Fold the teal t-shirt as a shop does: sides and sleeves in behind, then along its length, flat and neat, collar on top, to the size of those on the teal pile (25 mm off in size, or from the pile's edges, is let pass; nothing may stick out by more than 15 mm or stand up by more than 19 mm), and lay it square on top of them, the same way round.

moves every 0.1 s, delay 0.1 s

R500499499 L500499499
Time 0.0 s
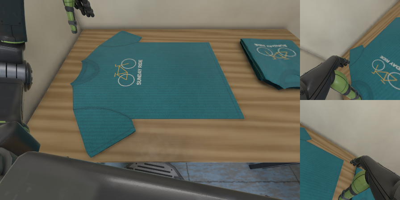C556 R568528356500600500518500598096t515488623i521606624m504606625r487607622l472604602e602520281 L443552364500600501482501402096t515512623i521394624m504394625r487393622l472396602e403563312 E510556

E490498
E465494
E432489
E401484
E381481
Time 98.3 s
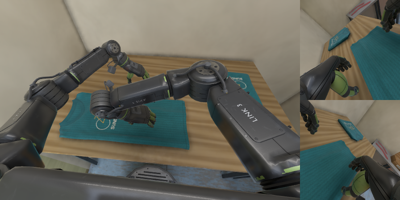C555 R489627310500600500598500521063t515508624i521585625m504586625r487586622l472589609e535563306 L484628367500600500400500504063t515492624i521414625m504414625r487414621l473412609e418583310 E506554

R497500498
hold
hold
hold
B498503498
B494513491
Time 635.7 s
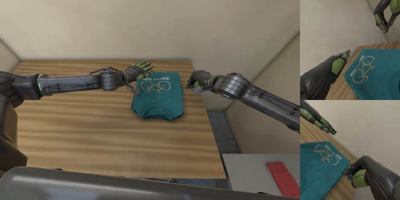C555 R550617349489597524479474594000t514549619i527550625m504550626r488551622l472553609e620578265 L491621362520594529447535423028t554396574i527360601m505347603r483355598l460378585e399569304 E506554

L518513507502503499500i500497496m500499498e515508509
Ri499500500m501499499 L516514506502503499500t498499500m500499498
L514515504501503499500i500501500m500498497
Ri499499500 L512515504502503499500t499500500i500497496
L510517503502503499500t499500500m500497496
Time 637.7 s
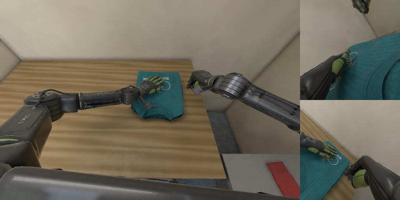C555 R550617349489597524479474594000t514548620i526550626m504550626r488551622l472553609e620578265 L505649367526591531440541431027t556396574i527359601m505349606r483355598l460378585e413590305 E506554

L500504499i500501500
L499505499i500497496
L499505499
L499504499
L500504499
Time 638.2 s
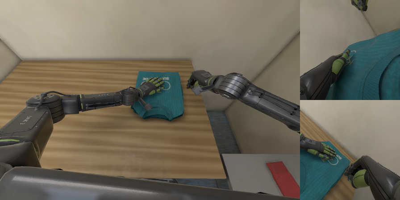C555 R550617349489597524479474594000t514548620i526550625m504550626r488551622l472553609e620578265 L505652367526591531440541431027t556396574i526359601m505349606r483355598l460378585e414592304 E506554

L500505499i500501500
L499505499i500497497
L499504499
L500503499
L500503499i500500499
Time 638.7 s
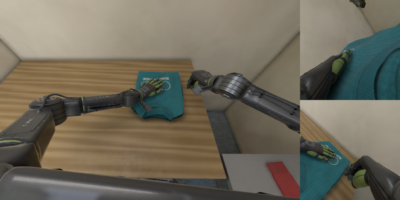C555 R550617349489597524479474594000t514548620i526550625m504550626r488551622l472553609e620578265 L505655367526591531440541431028t556396574i526358599m505349606r483355598l460378585e415594303 E506554

L499503499i500500499
L499503499i501500500
L500502499i501497496
L500502500
L499502500i500500499
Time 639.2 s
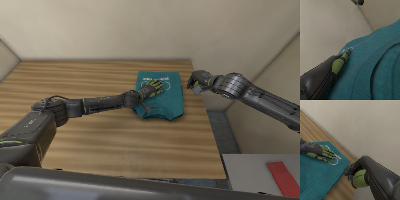C555 R550617349489597524479474594000t514548620i526550625m504550626r488551622l472553609e620578265 L505657367526591531440541431027t556396574i527359600m505349606r483355598l460378585e415596302 E506554

L499503499i500501500
L499503499i500497496
L499503499i500495494m500496495
L499503499i500495493m500496494
Ri499498500 L499503499i500496494m500496494
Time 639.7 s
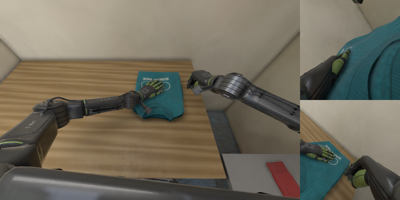C555 R550617349489597524479474594000t514548620i526550625m504550626r488551622l472553609e620578265 L505659367527591531441541431028t556396574i526359600m505348604r483355597l460378585e416597301 E506554

Li500499497m500497494
Li500499496m500497494
Li501499496m500497493
Ri499498499 L500500499i501498494r499501501
Lm500501502
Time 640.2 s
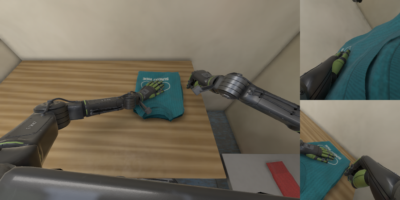C555 R550617349489597524479474594000t514548620i525550626m504550626r488551622l472553609e620578265 L505660367527591531441541431031t556396574i527357595m505344597r482355597l460377585e416597301 E506554

Li500498498m500500501r500501502
Rm500501500 Li500498500m500501503
Lm500502504
Li500502504
Rt496496501 Li499503505
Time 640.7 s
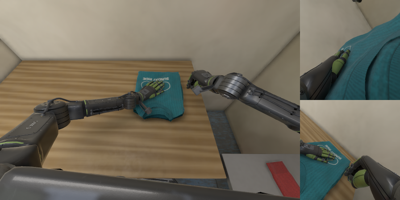C555 R550617349489597524479474594000t514548620i525549625m504550626r488551622l472553609e620578265 L505660367526591531441541431032t556396574i527353592m505345600r482355598l460377585e416597301 E506554

Lm500501501
Li500502502m500501501r501501500
Li500499499m500501500
Li500500499r500500499
Li500501501r500500499
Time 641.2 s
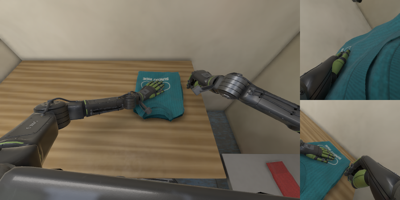C555 R550617349489597524479474594000t514548620i525549625m504550626r488551622l472553609e620578265 L505660367527591531441541431030t556396574i527355595m505347602r482355597l460377585e416597301 E506554

Li500501501
hold
Lm499501501r500501501
Li500501501r500501502
L499501499
L499502499m500501501
L499502499
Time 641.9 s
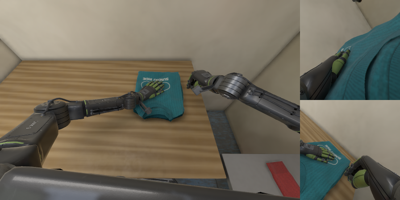C555 R550617349489597524479474594000t514548620i525549625m504550626r488551622l472553609e620578265 L505660367527591531440541431030t556396574i527356596m504347601r482355597l460377585e416598301 E506554

L499502499m500501502
L499503499
L499504499
L499504499
L499504499r501501502
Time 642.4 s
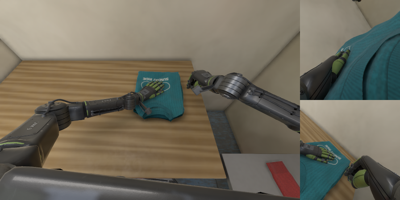C555 R550617349489597524479474594000t514548620i525549625m504550626r488551622l472553609e620578266 L505661367527591532441542431030t555396574i527356596m504346601r482355597l460377585e417599301 E506554

L499505499
L499506499t500500501
L499499499500500500500i500502502m500502503
L499498499499500501500r500503503
hold
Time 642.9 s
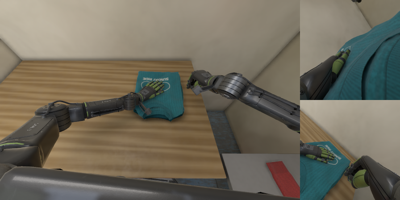C555 R550617349489597524479474594000t514548620i525549625m504550626r488551622l472553609e620578266 L505660367527591532441542432030t555396574i527357597m504346602r483355598l460377585e416599300 E506554

Lm501500500
L499501499499500500500m500500499r500501501
Lm500499499
Lm500501501r500501501
Lm500502502
L499501499
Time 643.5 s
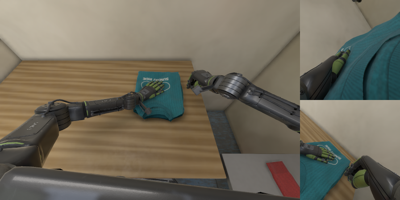C555 R550617349489597524479474594000t514548620i525549625m504550626r488551622l472553609e620578266 L505660367527591532441542431030t556396575i527357597m505345601r482355598l460377585e416599300 E506554

Li499500501m500502501
Lr500501501
L499499499499500501500
L499496499
Rm500500499 L499491499i500500499
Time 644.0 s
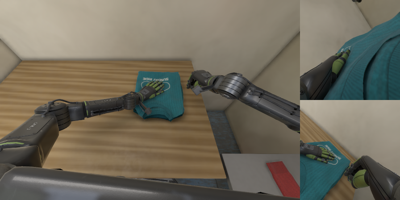C555 R550617349489597524479474594000t514548620i525549625m504550626r488551622l472553609e620578266 L505660367527591532440542431030t556396575i526356597m504347602r482356598l460377585e416598301 E506554

L499485499
L499479499i500500499m500500501r500499500
L499476499m500499500r500499499
L497473499m500499499
Rm500500501 L493472497r500499498
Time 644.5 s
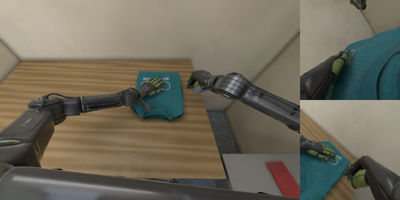C555 R550617349489597524479474594000t514548620i525549625m503550625r488551622l472553609e620578265 L505650367527591531440541431029t555396575i526357597m504347603r482356599l460377585e412590304 E506554

L490472495r500498497
L488473494e485478503
L487475494499499500500
L487478494
L487479493499498501500
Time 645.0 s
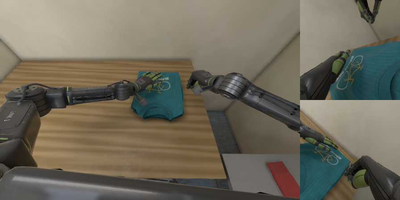C555 R550616349489597524479474594000t514547620i525549625m503550626r488551622l472553609e620578265 L499636364527591531441541430030t555396575i526357597m505347602r483358601l460377585e404580304 E506554

L487480493498497501500
L487482493498497501500
L486483492498496502500
L486483491498496502500
L485484491498497501500
